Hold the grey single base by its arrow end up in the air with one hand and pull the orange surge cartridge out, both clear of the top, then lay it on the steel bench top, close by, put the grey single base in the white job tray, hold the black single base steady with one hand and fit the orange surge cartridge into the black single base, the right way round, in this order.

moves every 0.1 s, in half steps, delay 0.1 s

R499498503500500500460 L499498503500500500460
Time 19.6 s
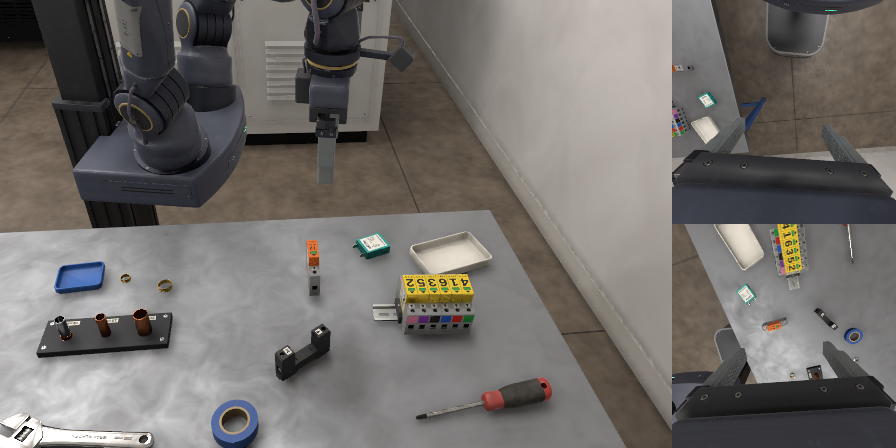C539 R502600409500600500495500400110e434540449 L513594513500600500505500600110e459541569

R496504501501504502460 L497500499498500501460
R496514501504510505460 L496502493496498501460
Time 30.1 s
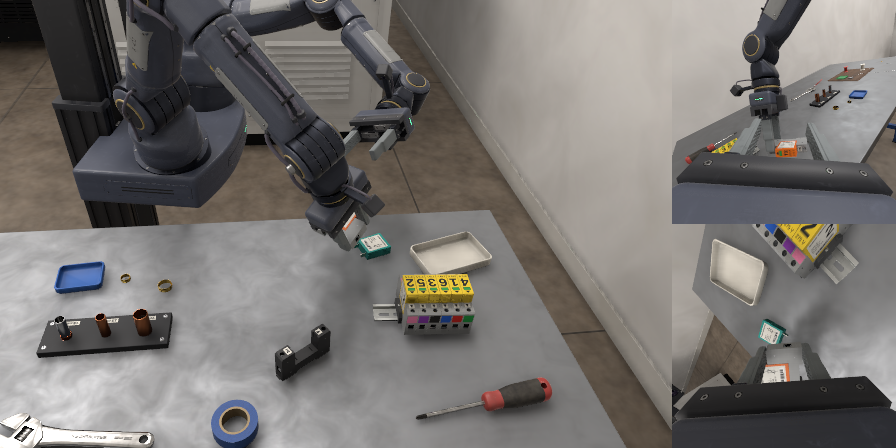C539 R515648427533589531448545427049e442548439 L514624450450509414420534550064e500593562

R504438505516482472500 L511506501485500520500
R502438506516482472500 L500500487490500516500
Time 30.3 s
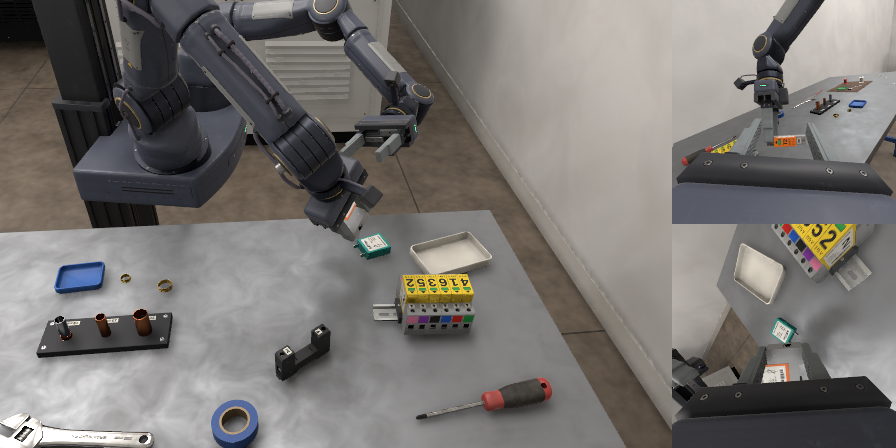C539 R516642427540584538458553426049e438547439 L517625451449500414418530548064e501599561

R502440506514484472500 L489498474495500510500
R501450504511486477500 L482494472
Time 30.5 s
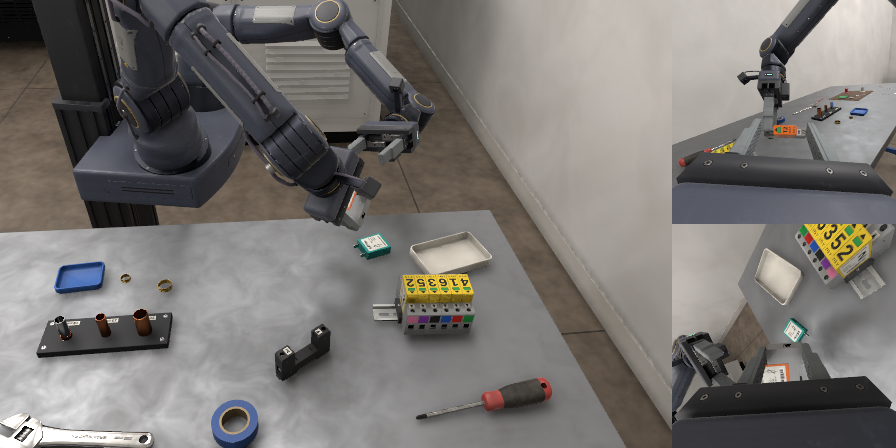C539 R516636428546577545469561427049e435547438 L517626450450494414416527547064e502603560

R499466504508490485500 L485498480498500501500
R499482504506494492500 L491496490
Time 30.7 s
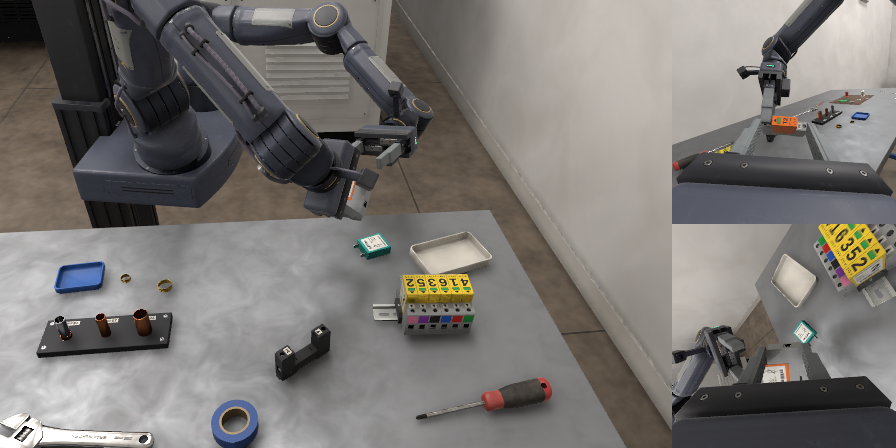C539 R517630428550570551480567429049e433547437 L515625446450492414416526547064e501605556

L495498497
hold
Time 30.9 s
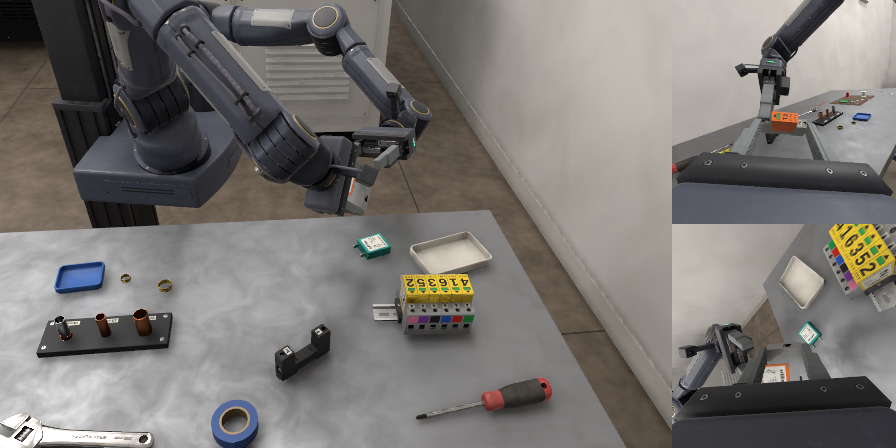C539 R517629428551568553482568429049e433547437 L515625445449492414416526547064e501605556

hold
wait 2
L494498494
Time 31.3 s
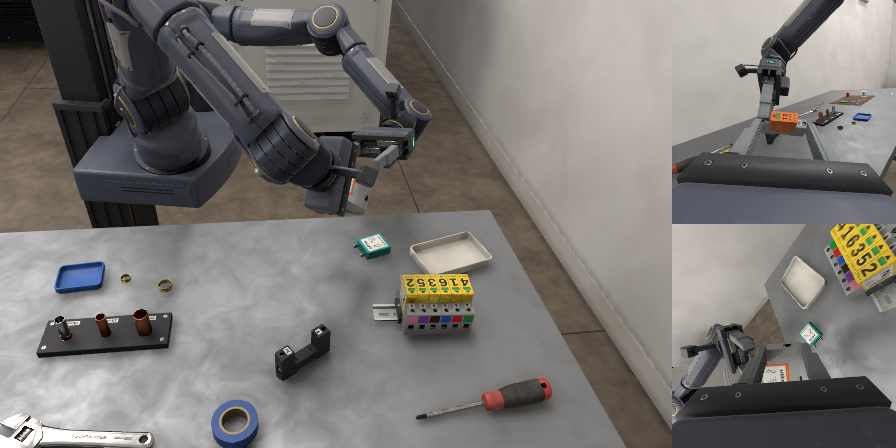C539 R517629428551568553482569429049e433547437 L515625445450492414416526547064e501605556

L489498485
L482496477
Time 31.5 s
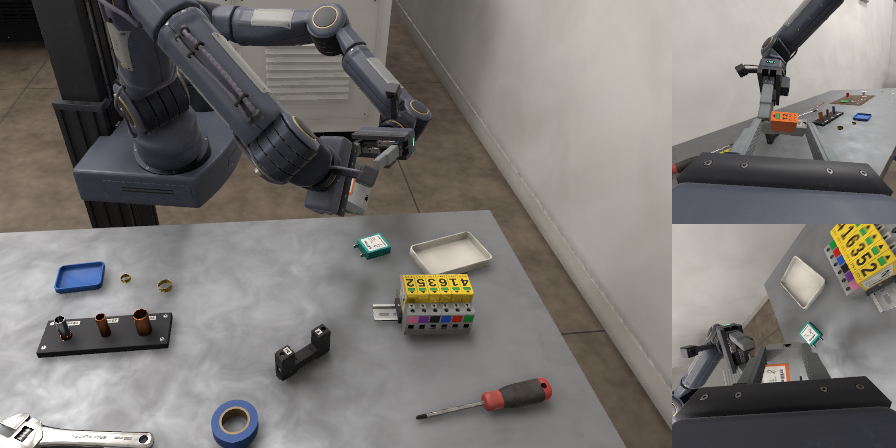C539 R517629428551568553482568429049e433547437 L515625445450492414416526547064e501605556

L481496475
L485496480497500499500
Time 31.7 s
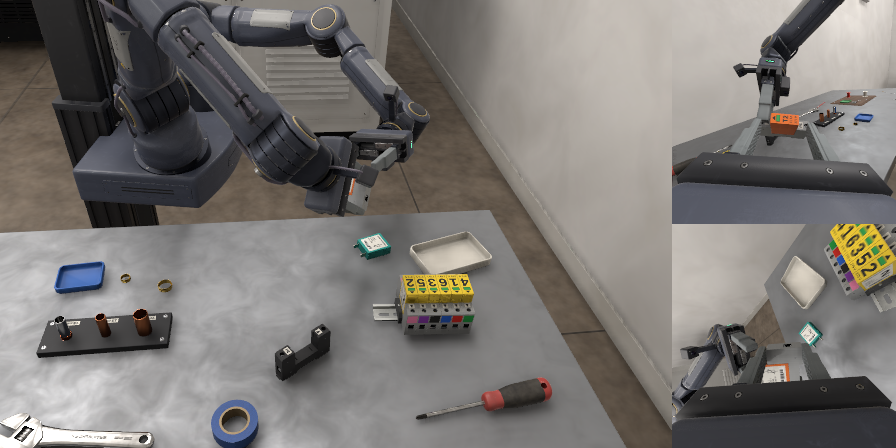C539 R517629428551568553482568429049e433547437 L513625441449492414416526547064e499605553

L489496487
hold
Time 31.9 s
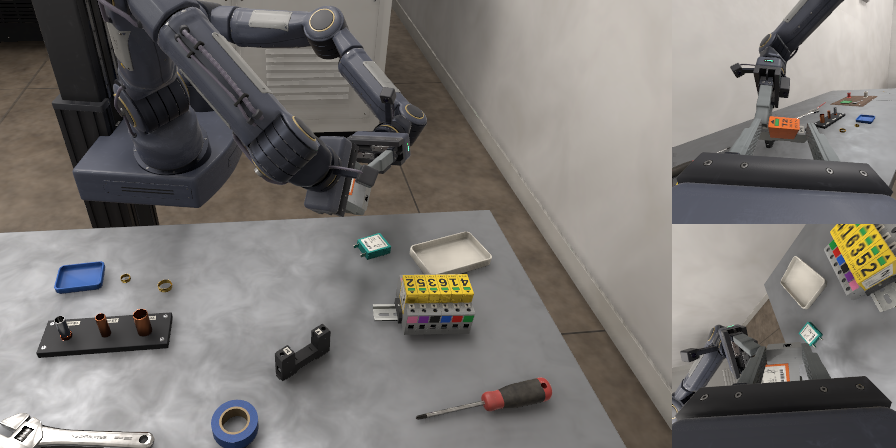C539 R517629428551568553482568429049e433547437 L511625439449492414416526547064e499606552

hold
hold
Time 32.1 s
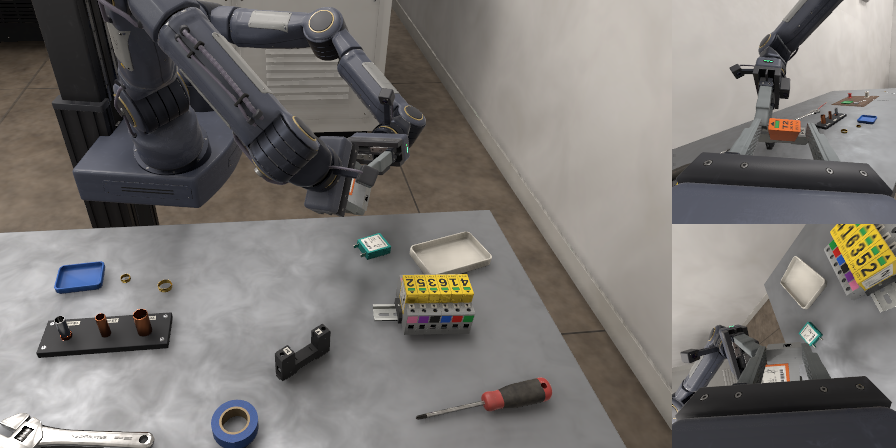C539 R517629428551568553482568429049e434547437 L511625439450491414416527547064e499606551

L499498503500500500460
L499498503500500500460
L497498503500500500460
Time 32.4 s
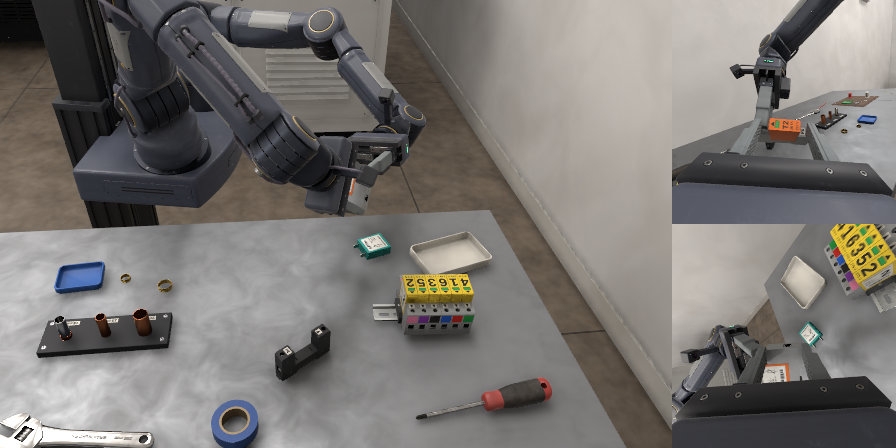C539 R517629428551568553482568429049e433547437 L511625439450491414416527547064e499606551

L496498501500500500460
L497498503500500500460
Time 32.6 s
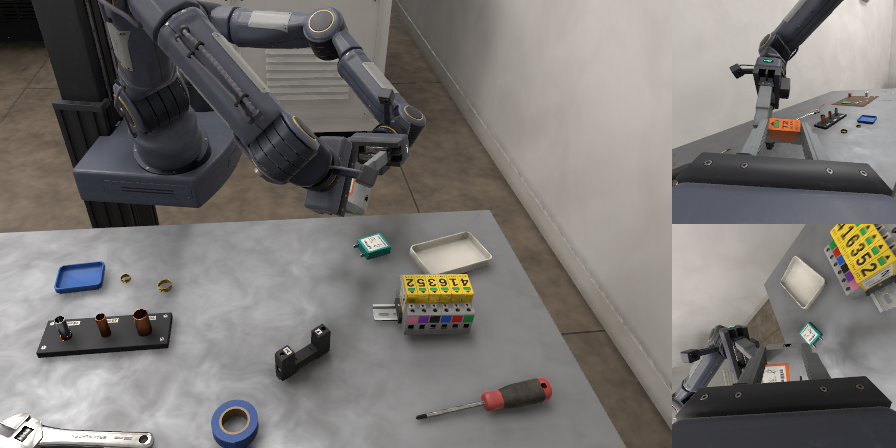C539 R517629428551568553482568429049e433547437 L511625439449491414416527547045e499606551

L499498503500500500490
L500494506500500500490
L502486512500500500490
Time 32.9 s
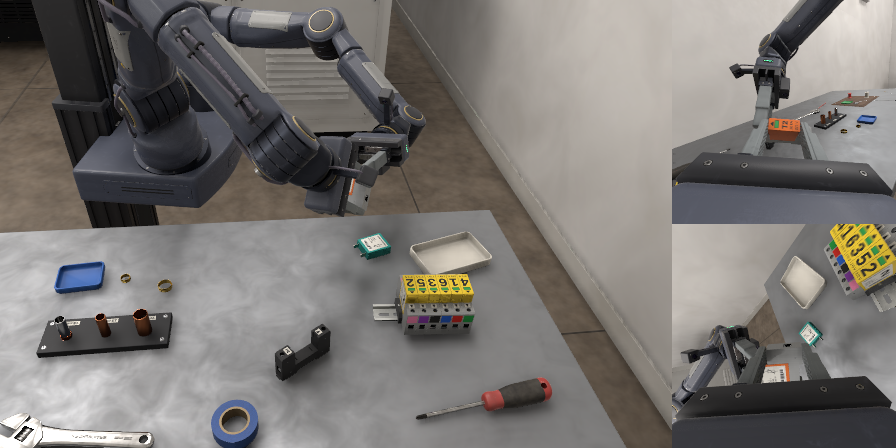C539 R517629428551568553482569429049e434547437 L511625439449491414416527547044e499606551

L504480518501502502500
L505476522
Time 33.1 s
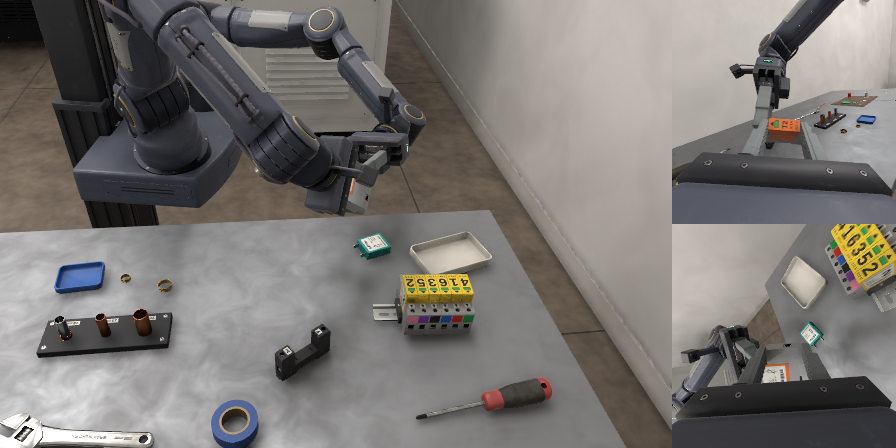C539 R517629428551567553482569430049e433547437 L511624439449492414416526547044e499605552

L505474522
L506472523
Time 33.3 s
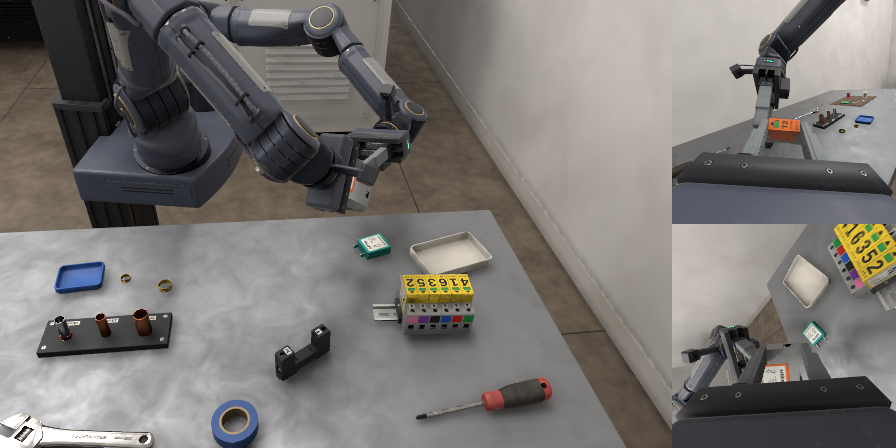C539 R517628429551567555482570431049e433547437 L511623440449493414416525548044e499604553

L506470525
L506466532
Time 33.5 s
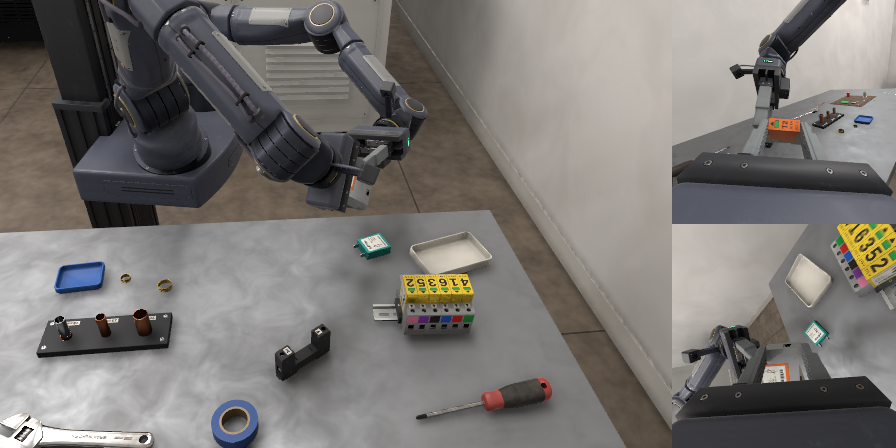C539 R517627430551566556482571432049e433547437 L511623441449494414416525548044e499602554

L508462537492500501500
L510456543
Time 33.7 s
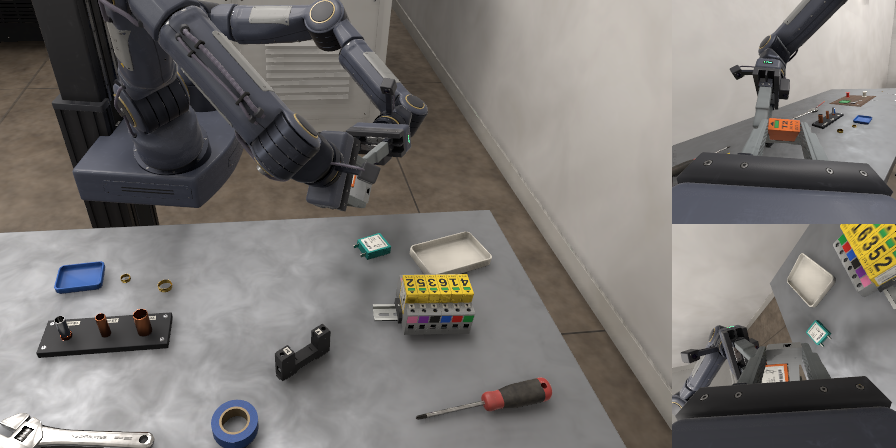C539 R517627431551565556482572433049e433547437 L512622442449495414416525548044e500601555

L504474530
L499486515
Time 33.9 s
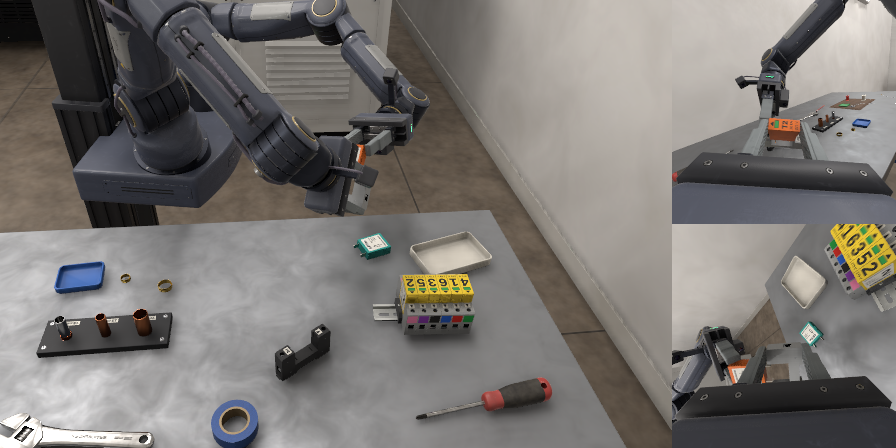C539 R517629428551568553482569429049e434547437 L513617447450492414416526547044e501598560

hold
hold
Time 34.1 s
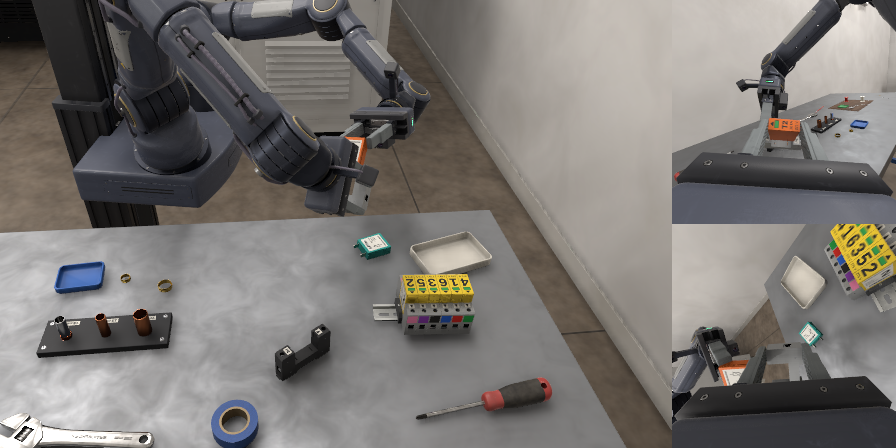C539 R517629428551568553482568429049e434547437 L513616448450491414416526547044e501598561

hold
R496494499501506502500 L499494509497502492500
R494494494502514506500 L497492516496506482500
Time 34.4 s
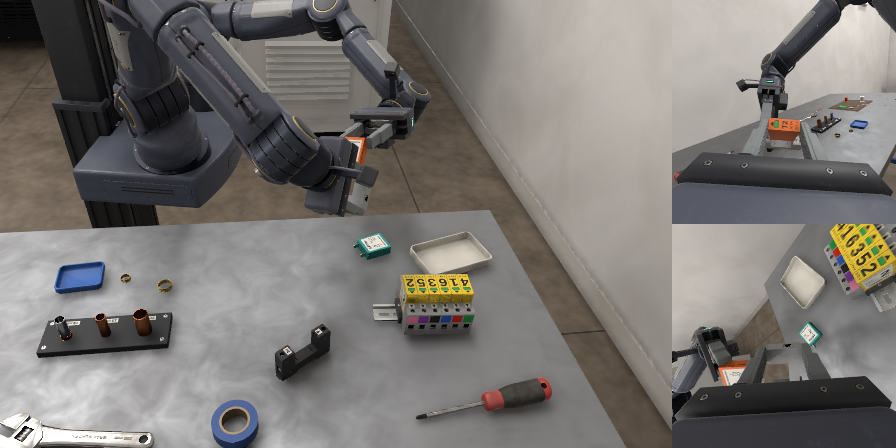C539 R517629428551568553482568429049e434547437 L513616448449491414416526547044e501598560

R496490487504524511500 L492492521493510473500
R498490480504530513500 L485494520493514466500
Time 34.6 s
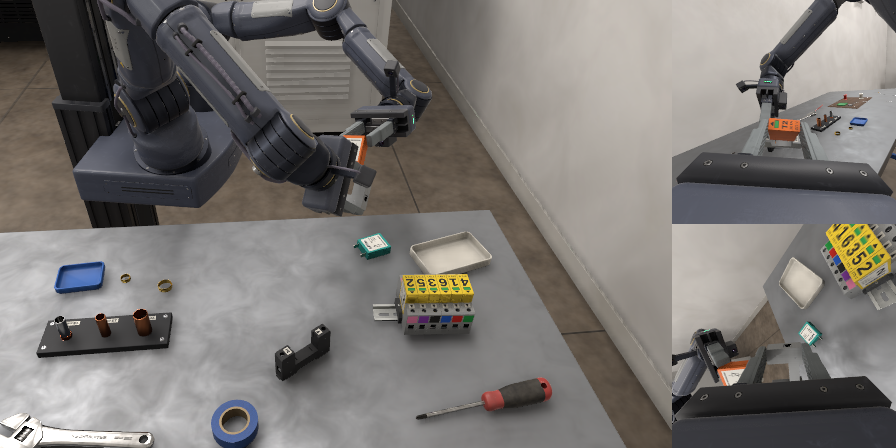C539 R516628427552569550475569431049e432546438 L513615449447494416419534549044e501597561

R506490475505532515500 L477500514492514463500
R514494472505534515500 L469504508492514463500
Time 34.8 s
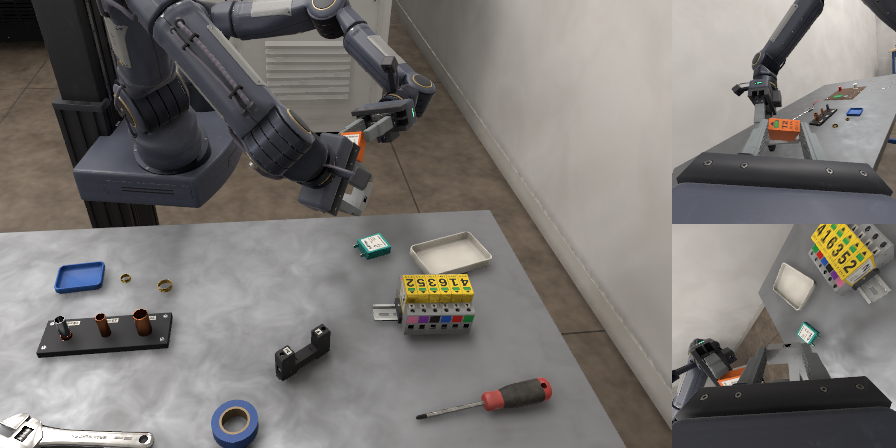C539 R516628425554570547467568435049e432545439 L512615451443497418424542551044e500596560

R532500475505534515500 L462508506492514463500
R545508483504534513500 L462506506492516463500
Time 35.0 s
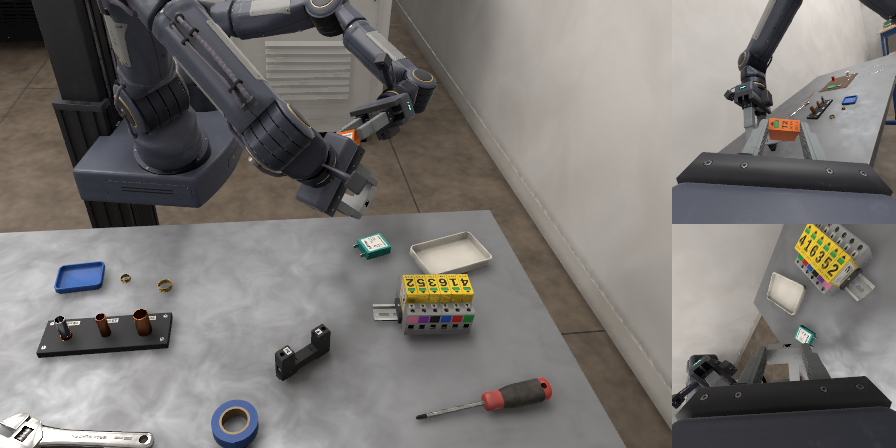C539 R518627422555572542456567441049e432545439 L510615452439503421433553553044e500594559

R549514490504534513500 L466508507492516463500
R547516495504534513500 L470512504492514463500
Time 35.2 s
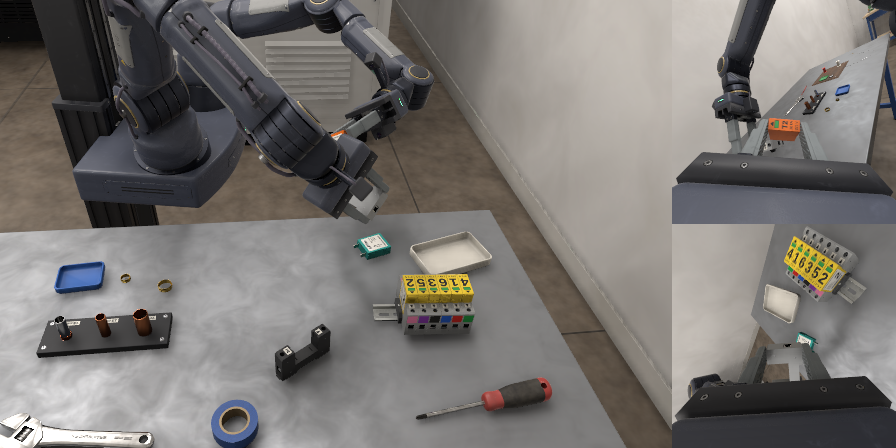C539 R522628420556575537446566448049e435546439 L506616452436508424444563554044e499592559

R540518500505534515500 L475516502491514461500
R533518504505534515500 L482520502491514461500
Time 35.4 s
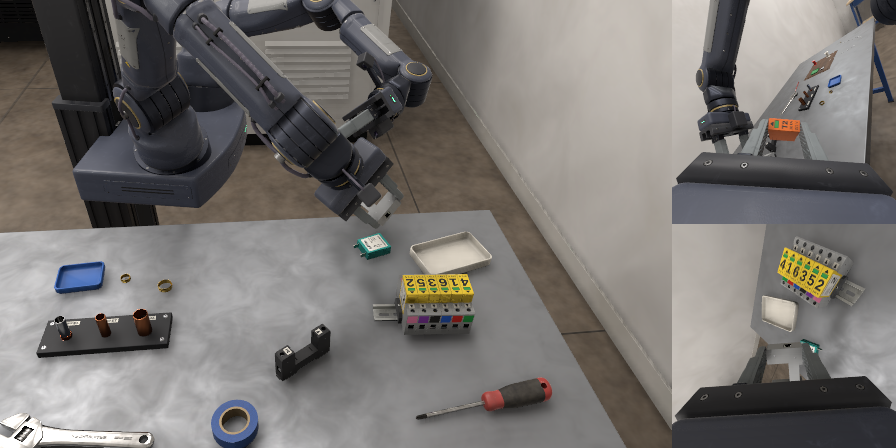C539 R529631419556577530435563458049e439547439 L502618452433516427458573554044e498590558

R527518506505534515500 L487526500492516463500
R521516508505534515500 L489526499492514463500
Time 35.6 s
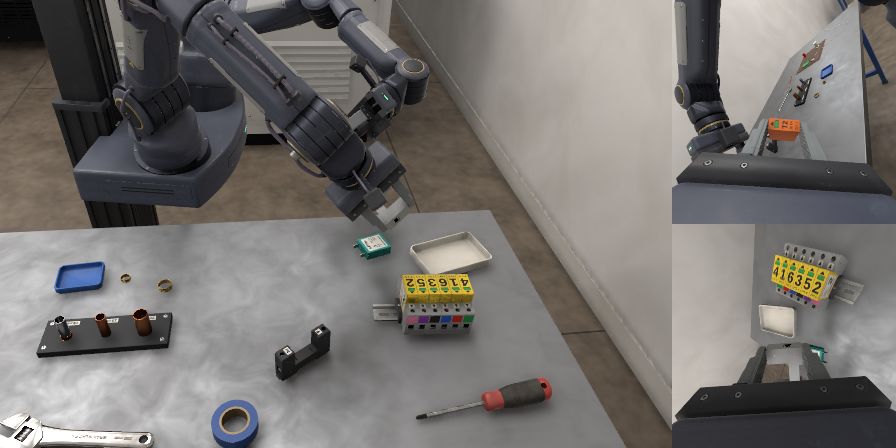C539 R531632419555579526429561466049e441547440 L501620452432522430469578554044e497589557

R520516508505536515500 L491528497492514463500
R518516509505536515500 L491526497491514461500
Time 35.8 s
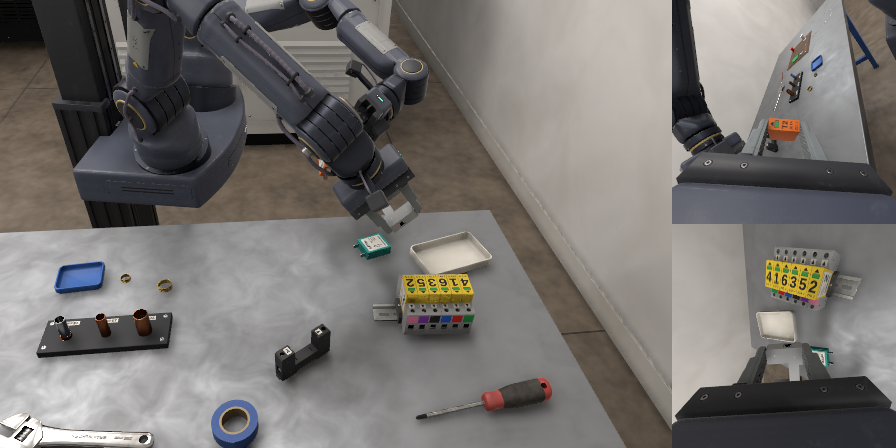C539 R534635419553582520420557479049e445547442 L500624452432530433485584552044e496589554

R516516510505534515500 L492530496491514461500
R516516510504534513500 L494530496491514461500
